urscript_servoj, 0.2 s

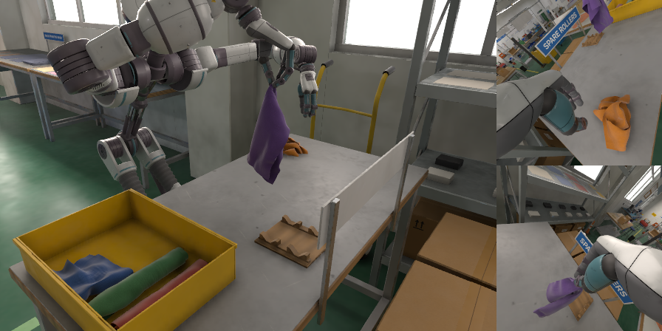R joints 137 40 -78 91 89 -78 24, 799 -101 1254, -1 0 -100, 86 50 -1, 0, tips 20 50 153, 26 64 154, 5 61 153. L joints 149 82 -112 116 100 -56 -8, 637 378 1023, -1 0 -100, -77 64 0, 30, tips 22 -33 153, 30 -83 154, 6 -83 154. Torso joints 385. Base. Camera 1386 -961 1465, -56 71 -42, 78 62 1
servoj([2.3980, 0.6989, -1.3590, 1.5941, 1.5588, -1.3687, 0.4169]) # right
rq_move(255) # right
set_thumb([0.020, 0.050, 0.153]) # right
set_index([0.026, 0.064, 0.154]) # right
set_middle([0.005, 0.061, 0.153]) # right
servoj([2.5943, 1.4350, -1.9611, 2.0263, 1.7526, -0.9859, -0.1338]) # left
rq_move(191) # left
set_thumb([0.022, -0.033, 0.153]) # left
set_index([0.030, -0.083, 0.154]) # left
set_middle([0.006, -0.083, 0.154]) # left
set_torso([0.385])
set_base([0.000, 0.000, 0.0000])

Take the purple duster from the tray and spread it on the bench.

servoj([2.3936, 0.6439, -1.3776, 1.5762, 1.5332, -1.3458, 0.4541]) # right
set_thumb([0.024, 0.077, 0.142]) # right
set_index([0.028, 0.045, 0.146]) # right
set_middle([0.007, 0.054, 0.149]) # right
servoj([2.5944, 1.4360, -1.9609, 2.0268, 1.7532, -0.9856, -0.1343]) # left
set_middle([0.006, -0.084, 0.154]) # left
